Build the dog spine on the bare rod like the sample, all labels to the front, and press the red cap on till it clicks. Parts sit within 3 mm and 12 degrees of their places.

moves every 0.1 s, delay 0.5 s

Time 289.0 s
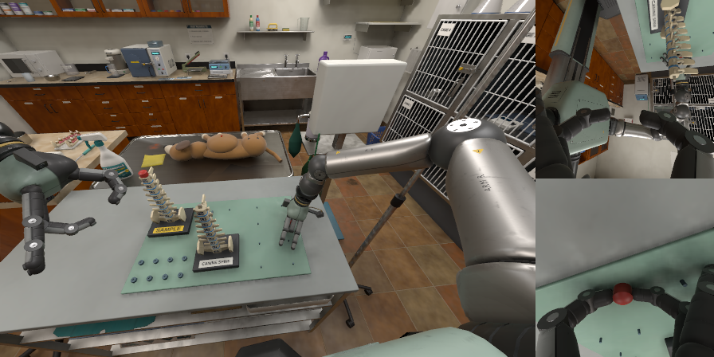C543 R520654353476597500483496402020t500478628i523599633m500516630r477595636e593543320 L425565300574564479528500596034t500527629i523397629m500475631r477400631e360519236

R464452481500504500500i500498501r500501500e481475502
R459454481500505500500i500499500r500503498e476476503
R458456480500505500500
R458455480500504500500
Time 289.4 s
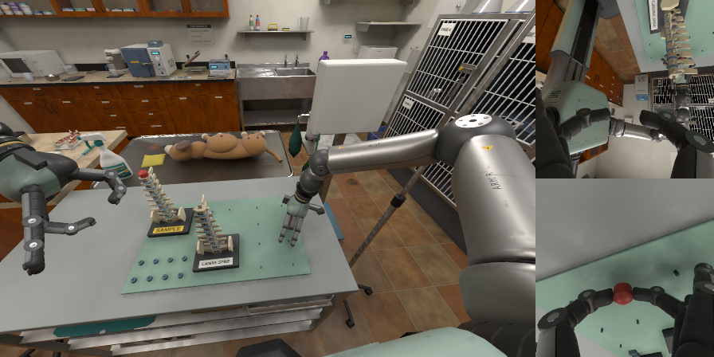C543 R520648352476597501483496402020t500478628i523592638m500516630r477589640e594539318 L425565300574564479528500596034t500527629i523397629m500475631r477400631e360519236

R460456480500504500500
R459456480500505500500
R458454480500505500500i500501500r500502499e463474496
R459455480500504500500e462474493
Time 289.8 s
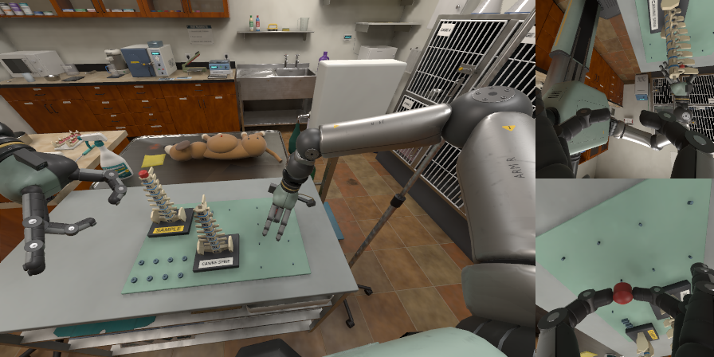C543 R507629347476597503477497403020t500478629i523589639m500516631r477588640e587528319 L425565300574564479528500596034t500527629i523397629m500475631r477400631e360519236

R458454480500504500500e462474490
R460456480500505500500
R462459481500505500500
R466466483500504500500i500501499
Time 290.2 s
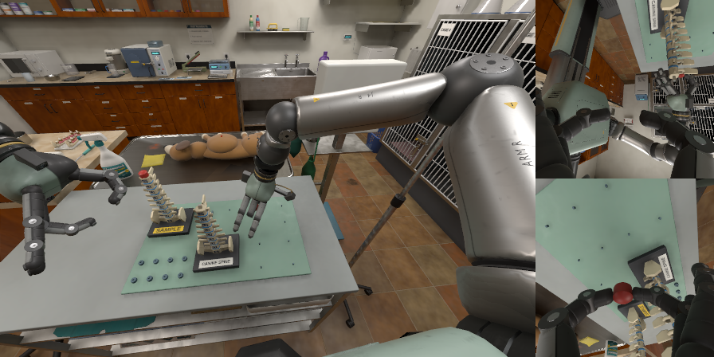C543 R485607337476597505470497405020t500478629i523590639m500516631r477589639e574517319 L425565300574564479528500596034t500527629i523397629m500475631r477400631e360519236

R475484488
R485501492500501501500
R495505497500501501500i500499500
hold
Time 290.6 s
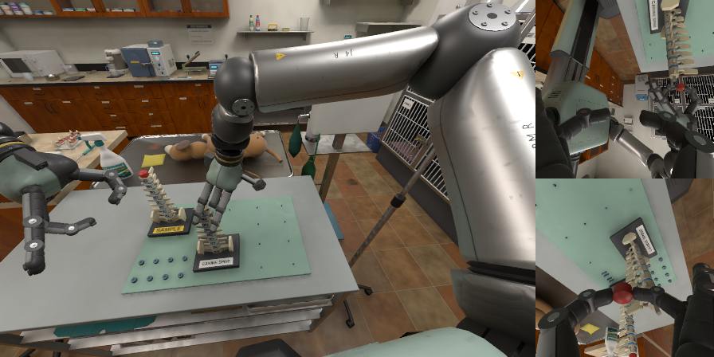C543 R467588329477597506463497407020t500478629i523591638m500516631r477591638e558506315 L425565300574564479528500596034t500527629i523397629m500475631r477400631e361519236

hold
hold
hold
hold
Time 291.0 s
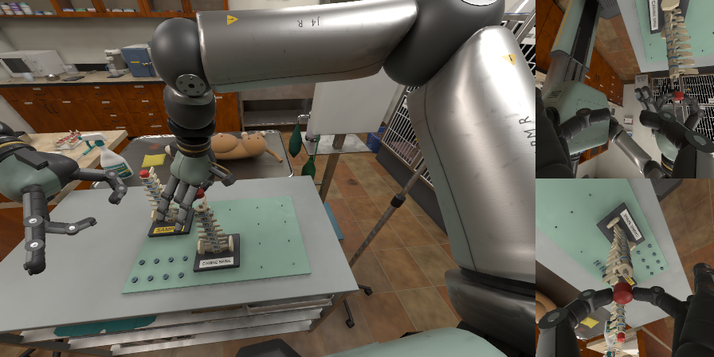C543 R455580324477597507459497409020t500478629i523591638m500516631r477591638e547502312 L426565300574564479528500596034t500527629i523397629m500475631r477400631e361519237

R502500499
hold
hold
hold
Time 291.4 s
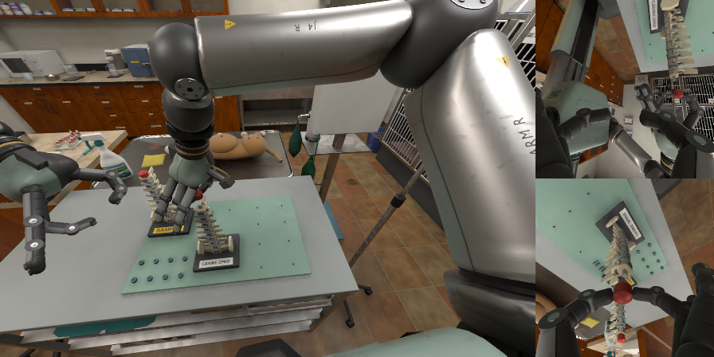C543 R454581324477597507459496409020t500478629i523590638m500516631r477591638e546502312 L425565300574564479528500596034t500527629i523397629m500475631r477400631e361519236

hold
R501502498501500500500
R500506497502500500500
R500509497502500500500
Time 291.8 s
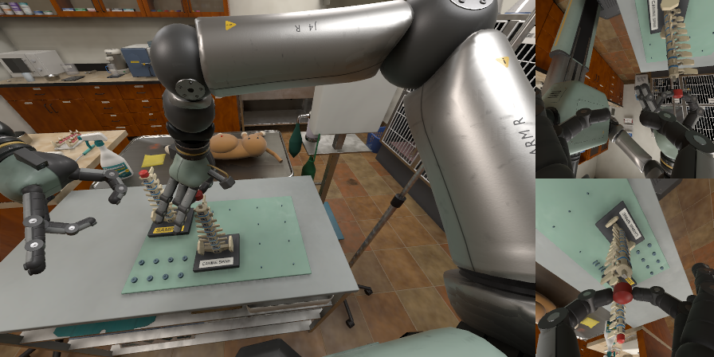C543 R454581323477597507459496409020t500478629i523590638m500516631r477591638e547502312 L425565300574564479528500596034t500527629i523397629m500475631r477400631e361519236

R500509497502500500500
R500509498
R501508499501500500500
R502507499
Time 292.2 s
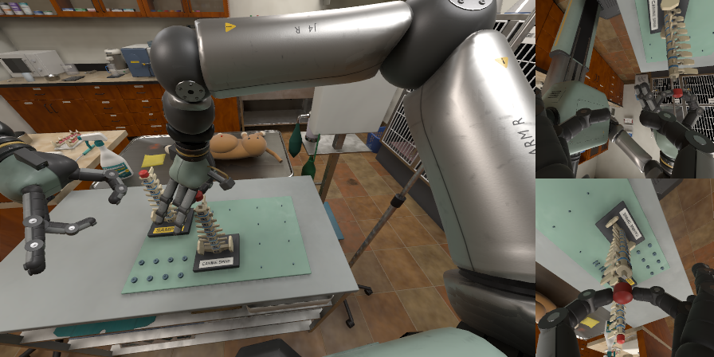C543 R454582323477597508459497409020t500478629i523590638m500516631r477591638e547502312 L425565300574564479528500596034t500527629i523397629m500475631r477400631e361519236

R502507499e497501500
R502504499
hold
hold
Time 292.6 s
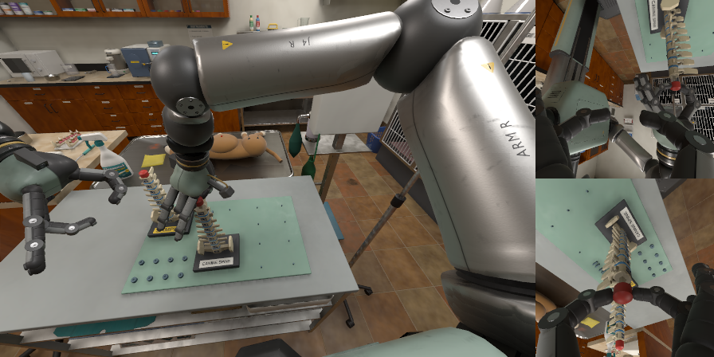C543 R454586323477597510459499409020t500478629i523590638m500516631r477591638e545504313 L425565300574564479528500596034t500527629i523397629m500475631r477400631e361519236

R501501499t500502499
R501503499t500501500m500499500
Rt500499500m500501500
hold
